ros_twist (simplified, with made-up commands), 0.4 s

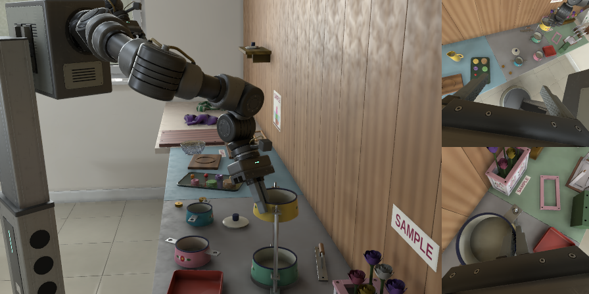R 218 -736 211, -4 -51 -86, -99 -10 11, 5. L 323 -10 532, 10 -61 -78, -96 -27 8, 110. Base. Camera -499 -1435 659, 62 74 -28, 76 -65 -2

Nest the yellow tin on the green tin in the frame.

right_twist: {linear: {x: 0.001, y: 0.001, z: -0.024}, angular: {x: 0.00, y: 0.00, z: 0.00}}
right_gripper: {position: 0.000}
left_twist: {linear: {x: 0.000, y: 0.000, z: 0.000}, angular: {x: 0.00, y: 0.00, z: 0.00}}
left_gripper: {position: 0.110}
cmd_vel: {linear: {x: 0.000, y: 0.000}, angular: {z: 0.000}}
